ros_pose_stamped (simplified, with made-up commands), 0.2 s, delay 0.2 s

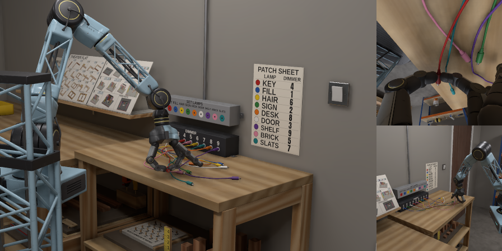R 450 -304 29, -14 -20 -97, 62 -78 7, 4, tips 0 -16 157, 30 126 155, 0 11 160, -30 123 158. Base. Camera -1297 -1089 573, 91 37 -19, 38 -93 1
pose: {position: {x: 0.4497, y: -0.3035, z: 0.0290}, orientation: {x: 0.939, y: 0.320, z: -0.101, w: 0.072}}
gripper: {position: 0.0036}
thumb: {thumb_x: 0.0000, thumb_y: -0.0155, thumb_z: 0.1574}
index: {index_x: 0.0303, index_y: 0.1262, index_z: 0.1551}
middle: {middle_x: 0.0000, middle_y: 0.0114, middle_z: 0.1603}
ring: {ring_x: -0.0303, ring_y: 0.1235, ring_z: 0.1581}
base: {forward: 0.0000, left: 0.0000, turn_left: 0.000}

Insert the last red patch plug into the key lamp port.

pose: {position: {x: 0.4872, y: -0.2829, z: 0.0992}, orientation: {x: 0.915, y: 0.383, z: -0.088, w: 0.095}}
gripper: {position: 0.0000}
thumb: {thumb_x: 0.0000, thumb_y: 0.0079, thumb_z: 0.1413}
index: {index_x: 0.0303, index_y: 0.1268, index_z: 0.1546}
middle: {middle_x: 0.0000, middle_y: -0.0247, middle_z: 0.1307}
ring: {ring_x: -0.0303, ring_y: 0.1261, ring_z: 0.1555}
base: {forward: 0.0001, left: 0.0000, turn_left: 0.000}
